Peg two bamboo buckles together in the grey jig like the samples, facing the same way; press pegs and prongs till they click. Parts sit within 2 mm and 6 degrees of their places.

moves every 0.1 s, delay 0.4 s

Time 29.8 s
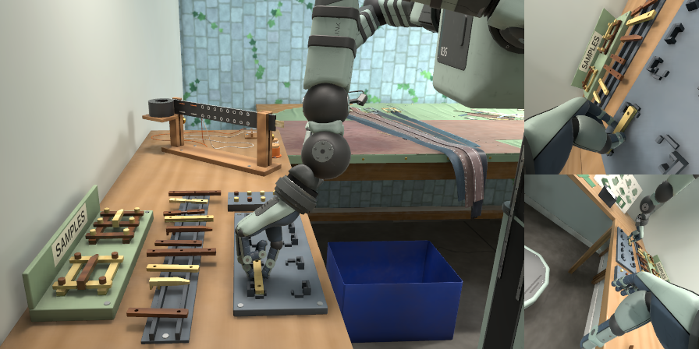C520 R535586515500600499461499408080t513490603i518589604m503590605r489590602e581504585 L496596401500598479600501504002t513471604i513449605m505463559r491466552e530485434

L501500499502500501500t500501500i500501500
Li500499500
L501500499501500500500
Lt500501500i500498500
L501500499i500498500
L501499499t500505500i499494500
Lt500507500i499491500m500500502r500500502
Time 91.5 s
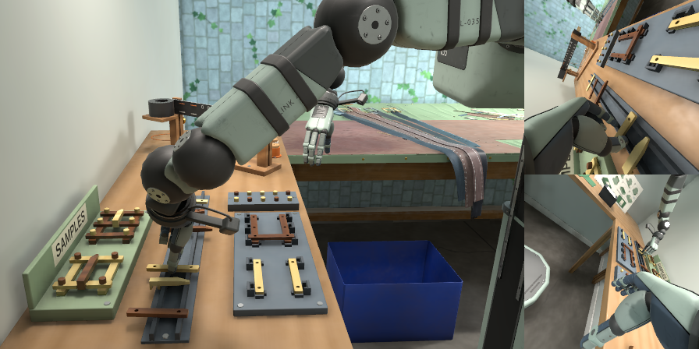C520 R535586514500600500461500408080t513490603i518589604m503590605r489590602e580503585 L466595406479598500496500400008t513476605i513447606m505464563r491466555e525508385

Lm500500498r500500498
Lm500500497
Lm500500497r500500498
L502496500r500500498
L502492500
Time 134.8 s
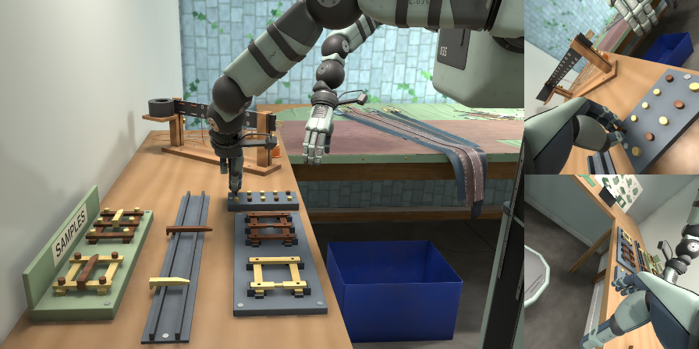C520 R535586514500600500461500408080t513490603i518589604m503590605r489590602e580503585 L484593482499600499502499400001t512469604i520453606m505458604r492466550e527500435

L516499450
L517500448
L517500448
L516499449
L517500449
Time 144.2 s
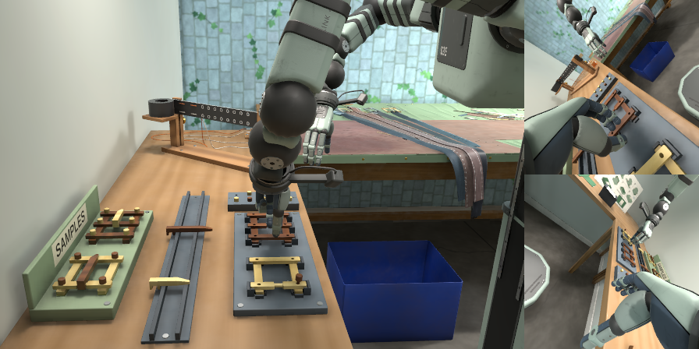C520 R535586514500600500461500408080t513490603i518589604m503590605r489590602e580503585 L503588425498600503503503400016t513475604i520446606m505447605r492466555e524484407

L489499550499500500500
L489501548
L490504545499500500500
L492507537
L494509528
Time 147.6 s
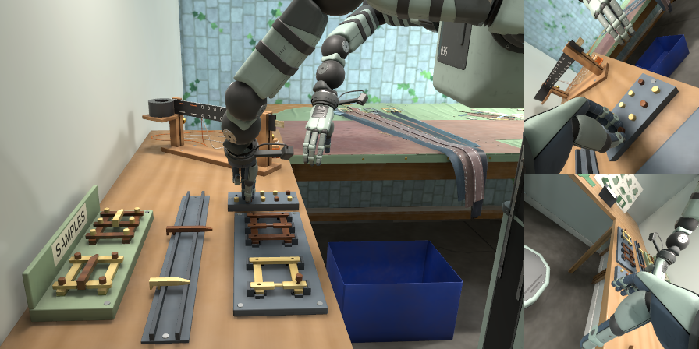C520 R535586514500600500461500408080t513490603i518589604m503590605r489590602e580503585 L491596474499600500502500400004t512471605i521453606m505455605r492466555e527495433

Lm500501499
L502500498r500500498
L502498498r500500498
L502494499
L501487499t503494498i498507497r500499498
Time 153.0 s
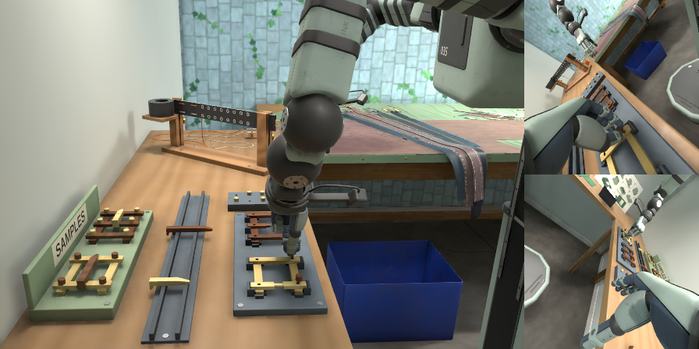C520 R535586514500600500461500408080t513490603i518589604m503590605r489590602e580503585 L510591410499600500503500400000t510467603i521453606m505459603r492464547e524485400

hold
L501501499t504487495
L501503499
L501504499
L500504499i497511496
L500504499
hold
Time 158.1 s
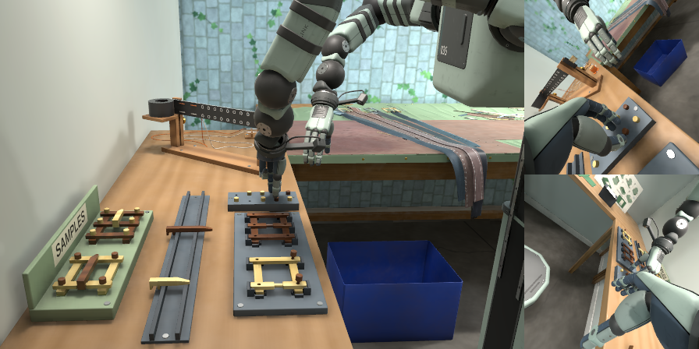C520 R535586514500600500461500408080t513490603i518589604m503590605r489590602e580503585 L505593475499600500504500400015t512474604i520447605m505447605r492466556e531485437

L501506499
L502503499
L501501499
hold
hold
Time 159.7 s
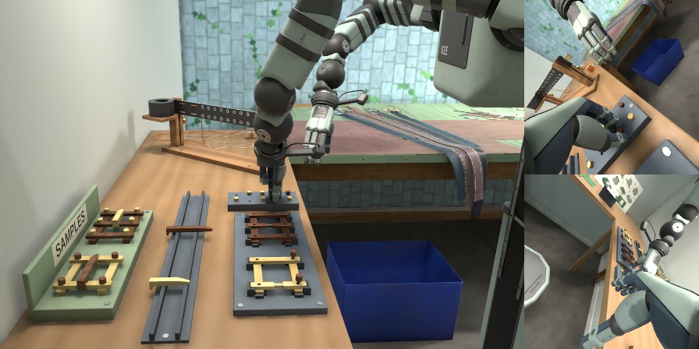C520 R535586514500600500461500408080t513490603i518589604m503590605r489590602e580503584 L505596475499600499502499400006t513472606i521453606m505455605r492466556e530488438

Lt501487496i498507498m500503499r500500497
Lt501490497
L501500499r500500498
L501498499
L501494499r500500498
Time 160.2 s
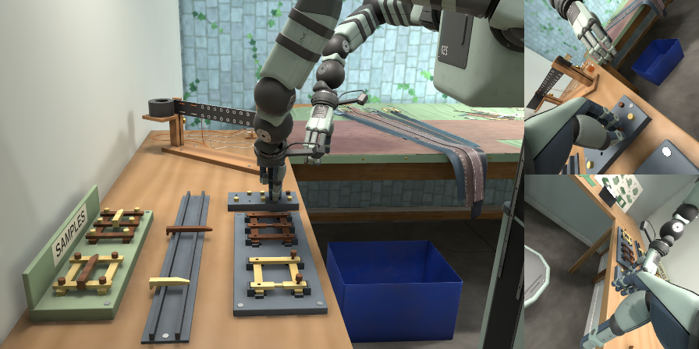C520 R535586514500600500461500408080t513490603i518589604m503590605r489590602e580503584 L505596475499600499502499400001t512469605i521454606m505457604r492466554e530488438

L501487500t501492498i499506498r500500498
L501482499t501493498m499501499r500499498
L501479496e503484496
L501481489i498507498
L499485476t502493498m500501500
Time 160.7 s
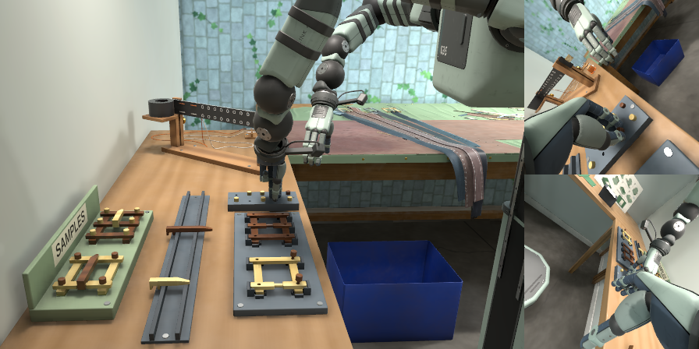C520 R535586515500600500461500408080t513490603i518589604m503590605r489590602e580503585 L505595475499600499502499400001t512469605i520454606m506457605r492466551e530487438

L497490463
L495495452
L495499447
L496500446
L496500447
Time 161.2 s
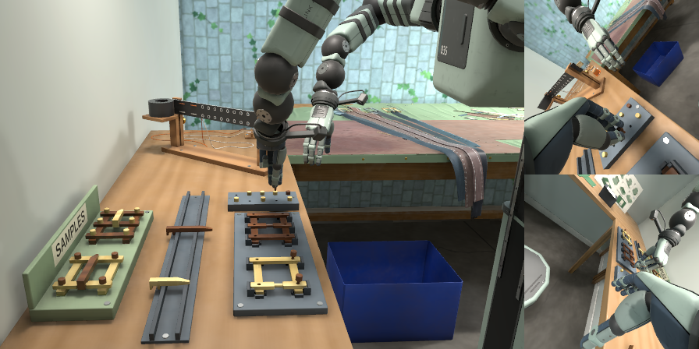C520 R535586515500600500461500408080t513490603i518589604m503590605r489590602e580503585 L505586468499600499502499400000t512468605i521454607m505457605r492465550e531479435

L496499447
L495499445500499500500
L495500446
L496500446
L495500446
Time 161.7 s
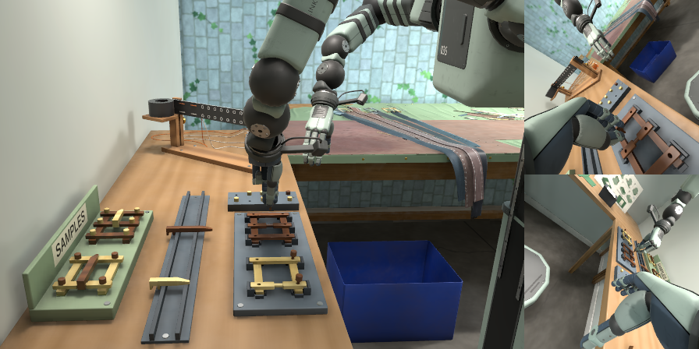C520 R535586514500600500461500408080t513490603i518589604m503590605r489590602e580503585 L502585441499600499502499400000t512469605i521454607m505458605r492465550e527478419

L495501447
L496503449
L496505455500499501500
L497508464t503494498i497508497
L499509475
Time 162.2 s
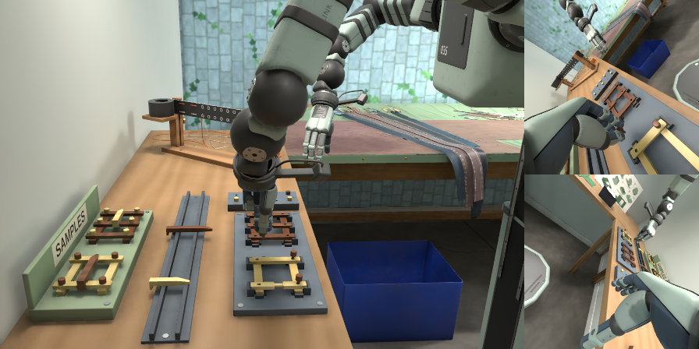C520 R535586514500600500461500408080t513490603i518589604m503590605r489590602e580503585 L498585412499600500503500400000t512469605i521454607m505458605r492465550e525481400

L500507486
L500504495t503492498i498506498
hold
L501500500
Li498508497
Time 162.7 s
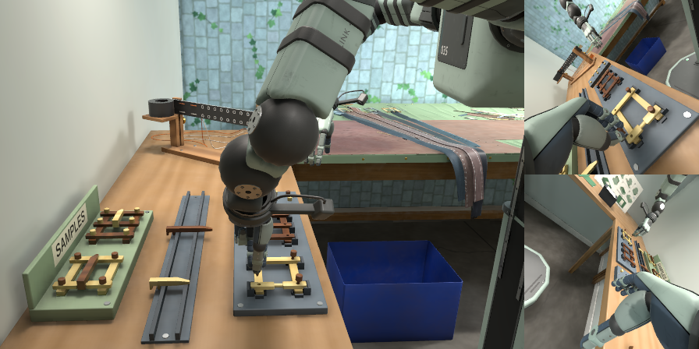C520 R535586514500600500461500408080t513490603i518589604m503590605r489590602e580503585 L497589393499600500504500400000t512469605i520455606m505458605r492465550e526488385

hold
hold
hold
hold
L502500500t501491497i499506498m500501499r500499499
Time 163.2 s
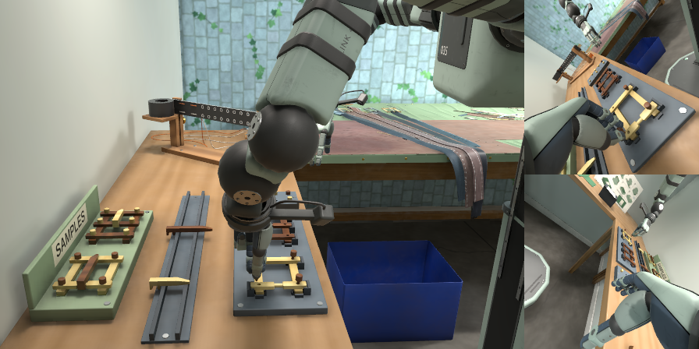C520 R535586514500600500461500408080t513490603i518589604m503590605r489590602e580503585 L496590392499600499503499400000t513469605i520454606m505458605r492465550e526489384

L503501500
L504502499
L503502499i498507498
L502502500t502492498
L501502500
L501502500m500501500
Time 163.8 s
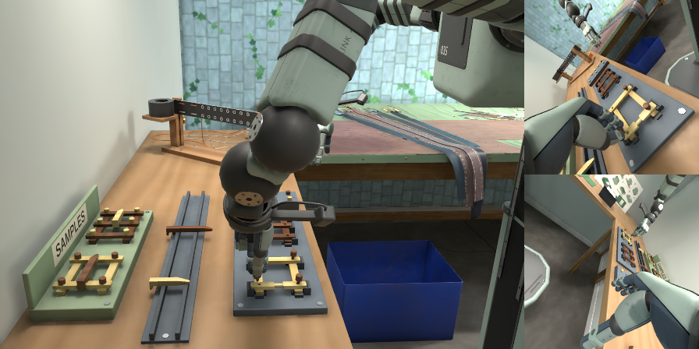C520 R535586514500600500461500408080t513490603i518589604m503590605r489590602e580503585 L497590393499600499504499400000t512468605i521454607m505458604r492465549e526489384

L501502499
hold
hold
hold
hold
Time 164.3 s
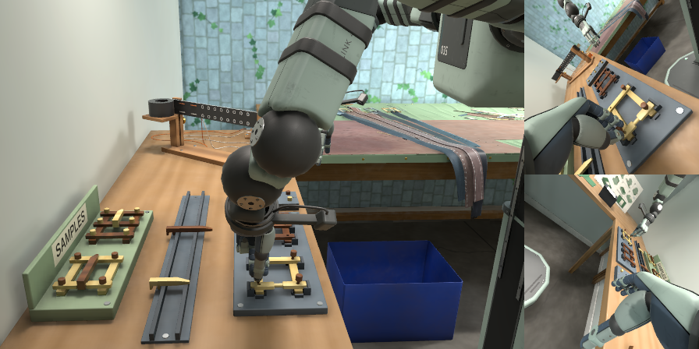C520 R535586514500600500461500408080t513490603i518589604m503590605r489590602e580503585 L497591392499600499503499400000t512467605i521454607m505459604r492464549e526490384

hold
L501499500
L501498500
L501497500
L501496500
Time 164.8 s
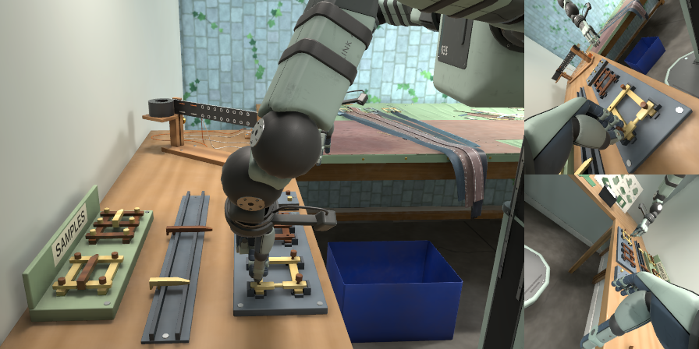C520 R535586514500600500461500408080t513490603i518589604m503590605r489590602e580503585 L497591392499600499503500400000t512467605i521454607m505459604r492464549e526490384

L501495500
hold
hold
hold
hold
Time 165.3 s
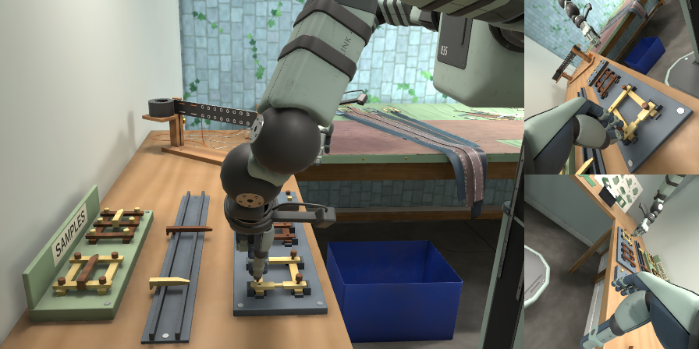C520 R535586514500600500461500408080t513490603i518589604m503590605r489590602e580503585 L497590392499600499504499400000t512467605i521454607m505459604r492464549e526489384

hold
hold
L502499500
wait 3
L501500499
L502502499
L503503498
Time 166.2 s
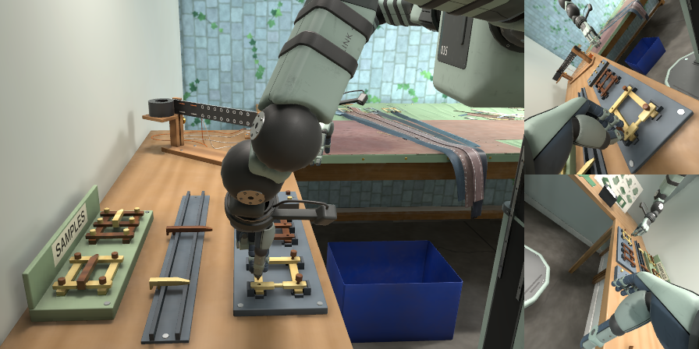C520 R535586514500600500461500408080t513490603i518589604m503590605r489590602e580503585 L497589392499600499504499400000t512467605i521454607m505459604r492464549e526489384

L502503499
hold
L501502500
hold
L502502499
hold
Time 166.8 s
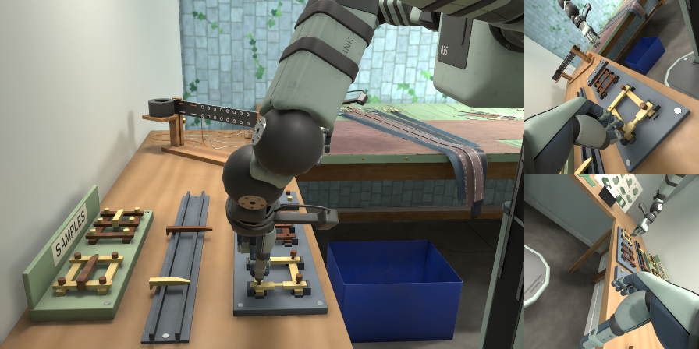C520 R535586514500600500461500408080t513490603i518589604m503590605r489590602e580503585 L498591392499600499504500400000t512467605i521454607m505459604r492464549e526490384

hold
hold
hold
Lt502488496i497509497m500502499
Lt503484493i497511495m500504497r500500499
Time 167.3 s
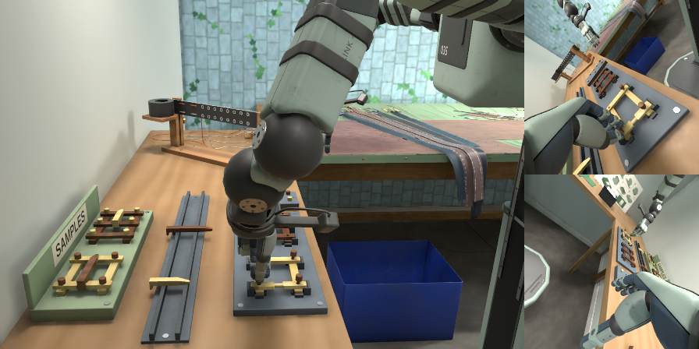C520 R535586514500600500461500408080t513490603i518589604m503590605r489590602e580503585 L498591392499600499504499400000t512467605i521454607m505459604r492464549e526490384

L501501499
Lt503486495i497511496m500504498r500499499
L501500499r500499499
L501500499
Lt502485494m499505498
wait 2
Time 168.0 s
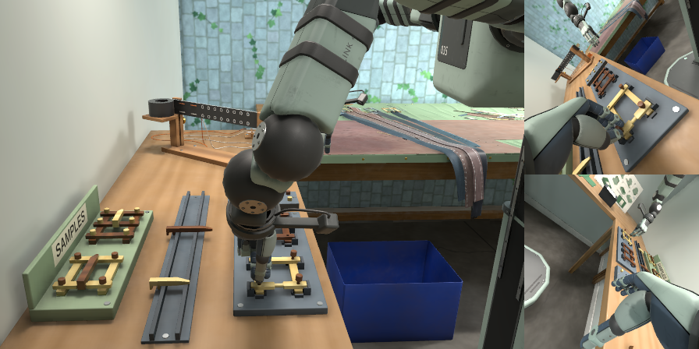C520 R535586514500600500461500408080t513490603i518589604m503590605r489590602e580503585 L498592392499600499504499400000t512465604i522454606m505459603r492464548e526491384

L501500500i497507497
L501501500
L501502500
L501502500
L501502499t502490496
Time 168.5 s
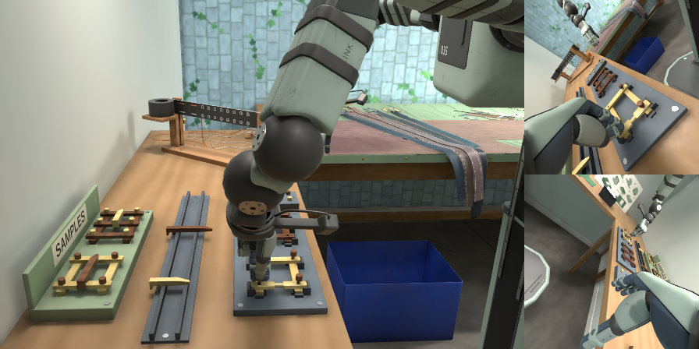C520 R535586514500600500461500408080t513490603i518589604m503590605r489590602e580503585 L498592391499600499504499400000t512460602i520459605m504460604r492463547e526491383

L501502499
Lt502492497i499506497m500503498r500500499
Lt501497498i499504498m501502499
Lt502491496i498507497m500504498
Lt502490495m500505497
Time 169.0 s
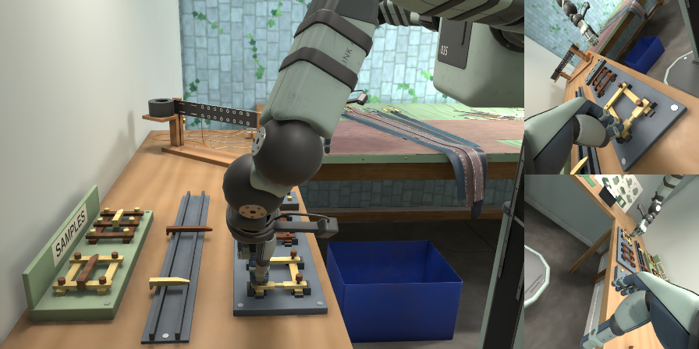C520 R535586514500600500461500408080t513490603i518589604m503590605r489590602e580503585 L498593391499600499503499400000t512460602i519459605m504460604r492463547e526492383

hold
Lt502490496
hold
Lr500500501
Lt500499499i499503499m500501500r500499499
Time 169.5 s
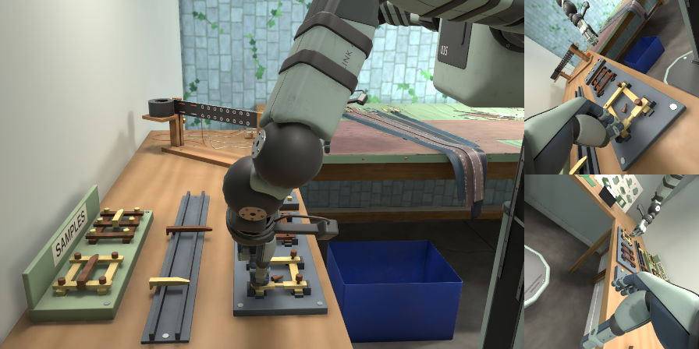C520 R535586514500600500461500408080t513490603i518589604m503590605r489590602e580503585 L498594391499600499503499400000t513460602i520459605m504460604r492463546e526492383

L501500500t500503500i500501500m500499501r500500501
Lt499503500i500501500r500501502
Lr500502503
Lt500501500r500501503
Lr500501502
Lt500501500i500501500m500499501
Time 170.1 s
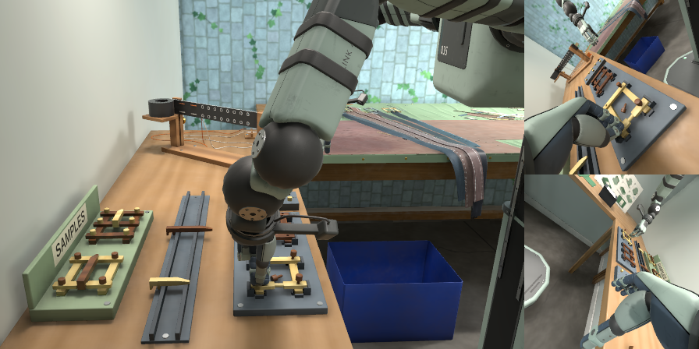C520 R535586514500600500461500408080t513490603i518589604m503590605r489590602e580503585 L498594391499600499503499400000t513461602i520458606m504459604r492463546e526492383

hold
Lr500500501
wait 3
L501497500
L501494500
L501490500m499498500
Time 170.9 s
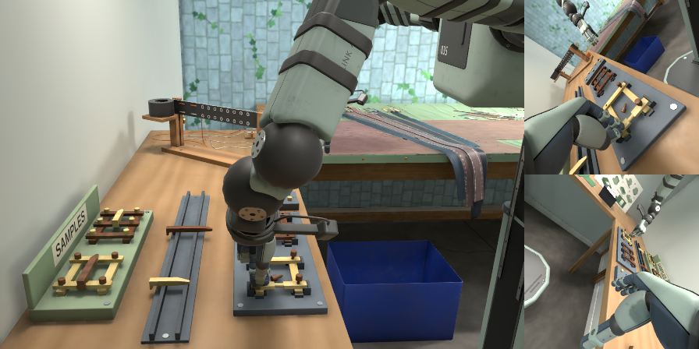C520 R535586514500600500461500408080t513490603i518589604m503590605r489590602e580503585 L498594391499600499503499400000t513463602i521459605m504459605r492465551e526493383

L502487500
L502487500
L501489500t500501500
L501493500
Lt500501500i500499500m501500500
L501498499
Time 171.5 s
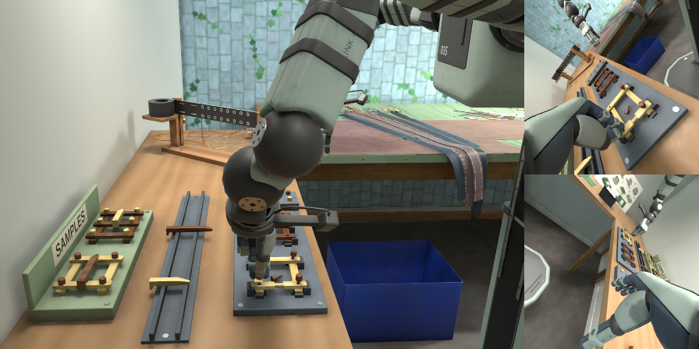C520 R535586514500600500461500408080t513490603i518589604m503590605r489590602e580503585 L498590391499600499504499400000t513462602i521459605m504459605r492465551e526489384

hold
hold
L501500500
Lt500501500i502495501m500501500
Lt500507502i502486503m499505495
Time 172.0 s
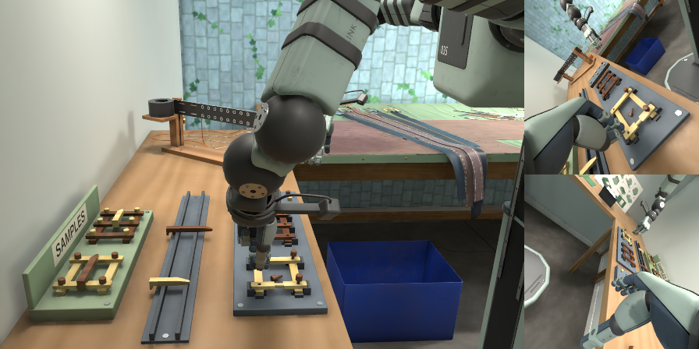C520 R535586514500600500461500408080t513490603i518589604m503590605r489590602e580503585 L498587391499600499504499400000t512464602i520460605m504458605r492465551e527487384

Lt499524504i501470504m499510481r500501501
Lt498537502i497460500m500508467r500501503
Lt500537499i495463497m501500466r500501504
Li494476495
Lt502512498i496487496r500500502
Lt501507498i497494497m500499497
hold
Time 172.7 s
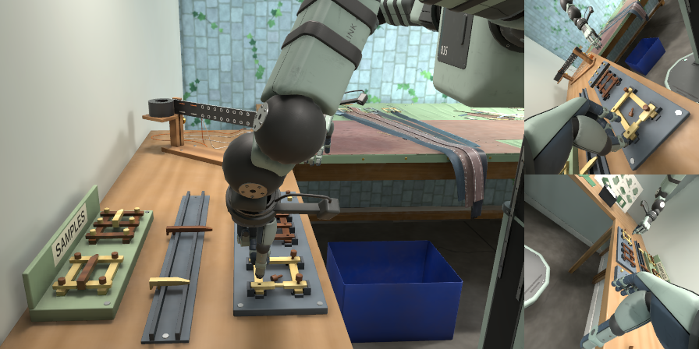C520 R535586514500600500461500408080t513490603i518589604m503590605r489590602e580503585 L498587391499600499504499400020t511484606i521435609m504468585r492466552e527487384

hold
Lt500501500i499497499
Li499497499
hold
Lt500493502i499502501
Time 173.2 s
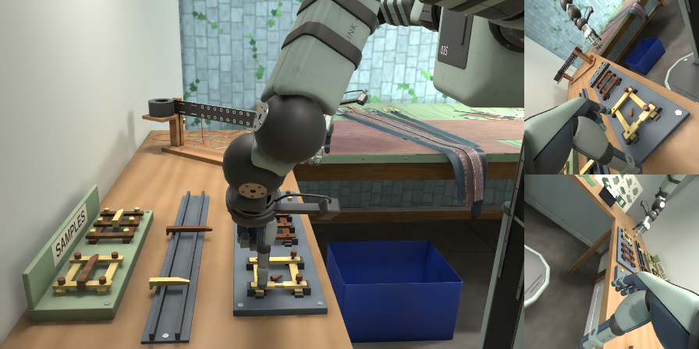C520 R535586514500600500461500408080t513490603i518589604m503590605r489590602e580503585 L498587391499600499504499400059t513510603i514414605m505463563r492466555e527487384

L501499500500499500500t500489501i499506501
L502499501500497500500t500487501i500509501
L503500503500493500500t500488500i500510500
L505501505500488500500t500489500i500510500
L505501507500485500500t500489500i500510500
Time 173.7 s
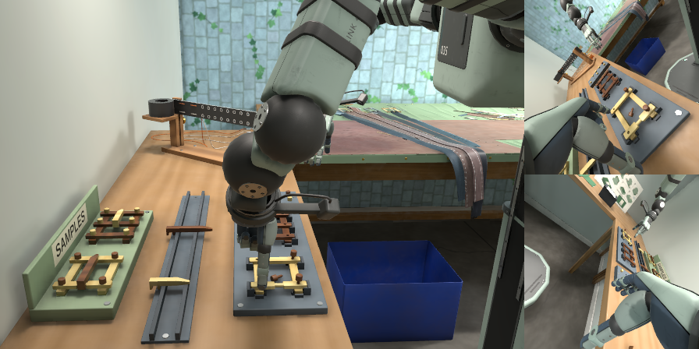C520 R535586514500600500461500408080t513490603i518589604m503590605r489590602e580503585 L498587391499600499504499400060t512510603i513412604m505464563r492466555e527487384

L505500507500484500500t500489500i500510500
L505501507500483500500t500490500i500511500
L506501507500483500500t500491500i500511500
L506501508500483500500t500492500i500511500
L506501508501483500500t501500500i500503500
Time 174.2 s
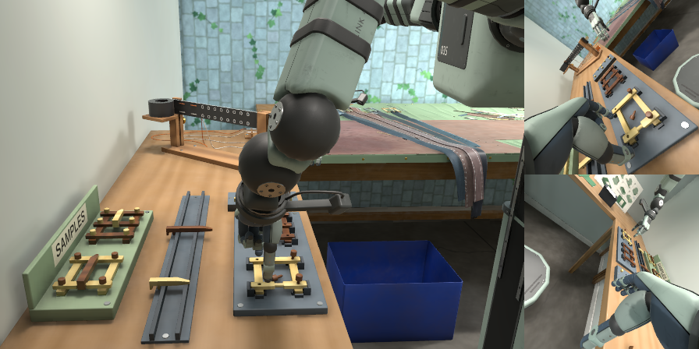C520 R535586514500600500461500408080t513490603i518589604m503590605r489590602e580503585 L499587393499600499520500402033t513491604i513428605m505464563r492466555e527484385

L505502507501483500500t501496499i501506499m501500498r500500498
L505505506500484500500t500499500i500502500m501500500r500500501
L504507505500487500500t500501500i499500500r500500501
L504508504500490500500t500497499i500503499m499500500r500500499
L503508502500494500500t499500500i500501500m499500500r500500499
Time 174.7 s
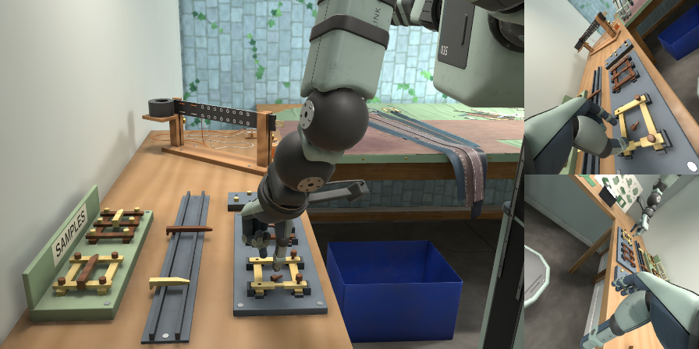C520 R535586514500600500461500408080t513490603i518589604m503590605r489590602e580503585 L501588397499600500549500413014t513479605i513442605m505464563r492466555e528480387

L502506501500497500500r500499500
Lt500497500i500503500m500500499r500500499
Lt500495499i500505499m500500497r500500498
Lt500500501i499500500m500500501r500500501
L501500500t500500501i500499500
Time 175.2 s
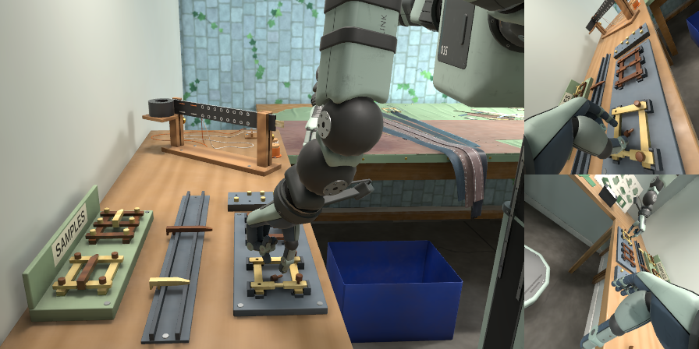C520 R535586514500600500461500408080t513490603i518589604m503590605r489590602e580503585 L503592400499600500567500426010t513477604i513445605m505464562r492466555e528481388

Li500498501m500500502r500500502
hold
hold
hold
hold
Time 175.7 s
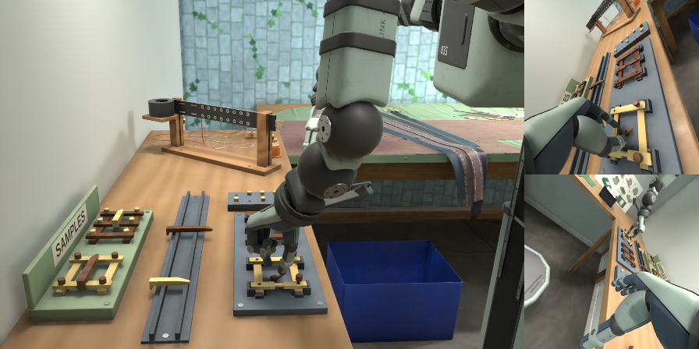C520 R535586514500600500461500408080t513490603i518589604m503590605r489590602e580503585 L503593400499600500568500426008t512476605i513446605m505464562r492466555e527481388

L501500499500501500500
L501502498500504500500
L501505498501506500500
L501507498501505500500
L501507499
L501506499
L501504500
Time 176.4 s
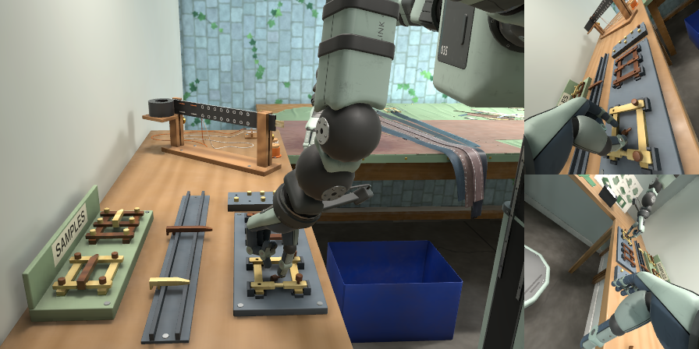C520 R535586514500600500461500408080t513490603i518589604m503590605r489590602e580503585 L503594400499600499565500424008t513476605i513446606m505464562r492466556e527482388

L501503500
hold
hold
Lt500497500i500502500
L501501499500501500500t500494500i500506500
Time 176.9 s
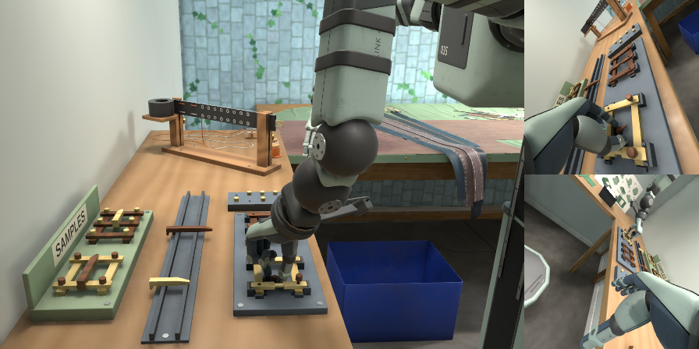C520 R535586514500600500461500408080t513490603i518589604m503590605r489590602e580503585 L503597399500600500562500422008t513476605i513446606m505464562r492466556e527486386

L501501499500502500500t500493500
Lt500493499i501507499
Lt500492499i501506500
Lt500495499
Lt500493498i500505498m500499499r500500499
L501502500t501492497i501506497m500500498r500500497
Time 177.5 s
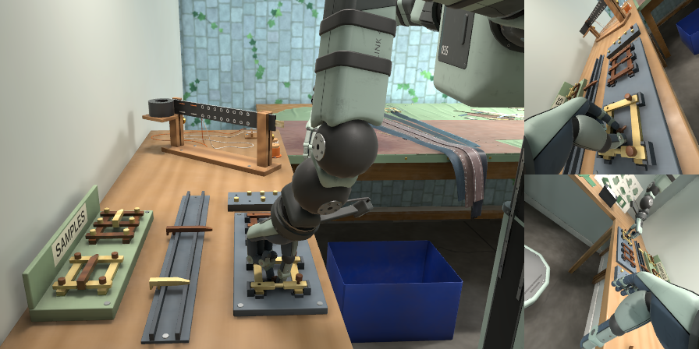C520 R535586514500600500461500408080t513490603i518589604m503590605r489590602e580503585 L503597399500600500561500421002t513472605i513451606m505464562r492466556e526486386

Lm500500497
hold
Lm500500497r500500498
hold
L501500500
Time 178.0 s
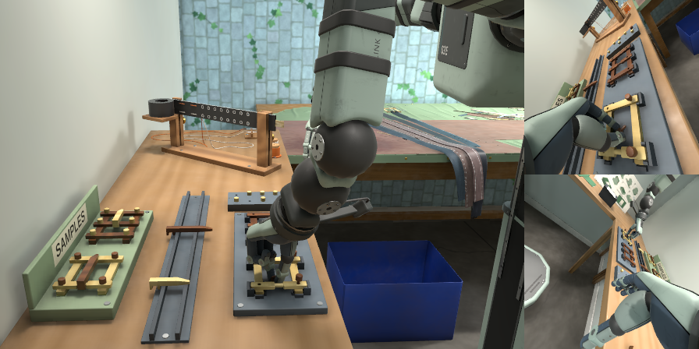C520 R535586514500600500461500408080t513490603i518589604m503590605r489590602e580503584 L503597399500600500561500421000t513470605i513453606m505464561r492466554e526486386

L501499500m500500498r500499498
L501497500
L501495499
L501493499
L501493500
L501494500
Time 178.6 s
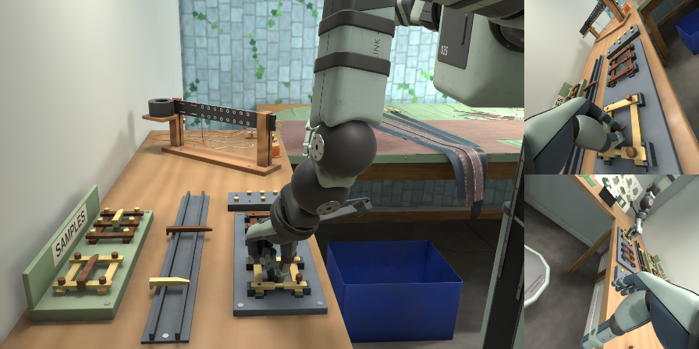C520 R535586514500600500461500408080t513490603i518589604m503590605r489590602e580503585 L503597400500600500561500421000t513470605i514453606m505463557r492465551e526486386

hold
hold
hold
L501498500
L501494500
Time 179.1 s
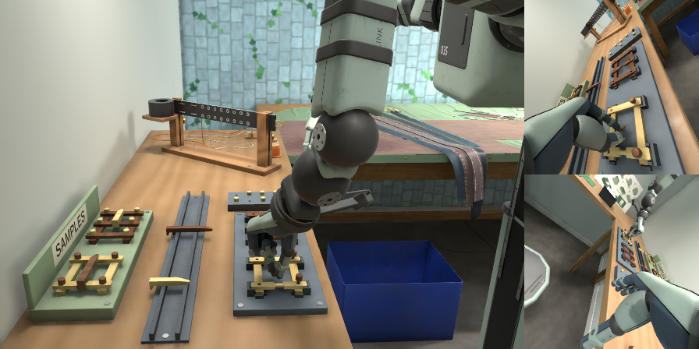C520 R535586514500600500461500408080t513490603i518589604m503590605r489590602e580503585 L503594399500600500561500421000t513470605i514453606m505463556r492465550e527483387

L501490500
L501488500
L501489500500499500500
L501490502500495500500
L501494504500490500500
L500496506500486500500
L500498507500483500500
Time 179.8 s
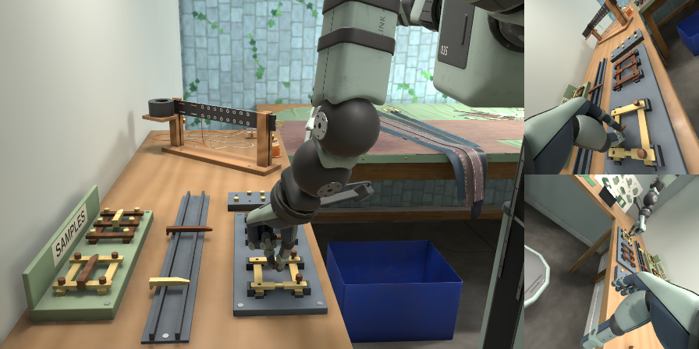C520 R535586514500600500461500408080t513490603i518589604m503590605r489590602e580503585 L503591400500600500561500421000t513470605i514453606m505463556r492465550e528480387

L500499508500482500500
L501500508500482501500
L501500508500482501500
L500500507500482500500
L500499508500482500500
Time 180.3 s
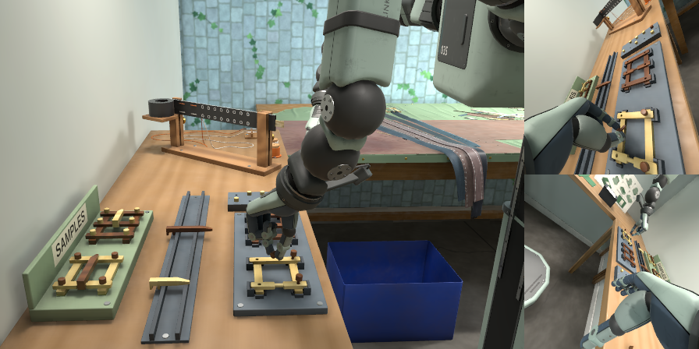C520 R535586514500600500461500408080t513490603i518589604m503590605r489590602e580503585 L503588402500600500575500434000t513470605i514453606m505463556r492465550e529476390

L500499508500482500500
L500499508500482500500
L500500508500482500500
L501500508500482500500
L500499507500482500500
